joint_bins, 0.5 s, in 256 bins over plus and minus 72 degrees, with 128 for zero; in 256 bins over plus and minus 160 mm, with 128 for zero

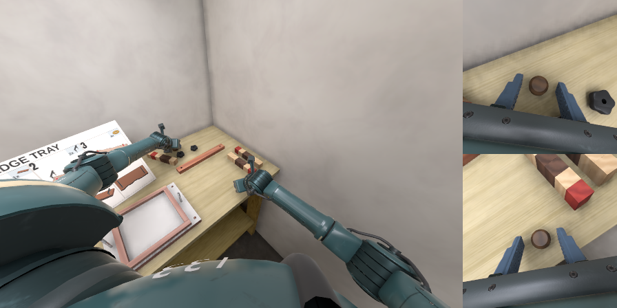R joints 48 -1 -73 70 -153 56 30, 519 145 30, 46 40 -79, 65 -76 0, 54. L joints 48 50 -57 43 -129 30 28, 621 591 31, 62 31 -72, 42 -91 -2, 54. Torso joints 481. Base. Camera 107 32 576, 70 28 -66, 38 -93 0

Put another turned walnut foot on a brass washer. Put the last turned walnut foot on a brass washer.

127 126 128 123 128 125 127 126 130 123 128 118 132 124 121 126 128 128 128 128
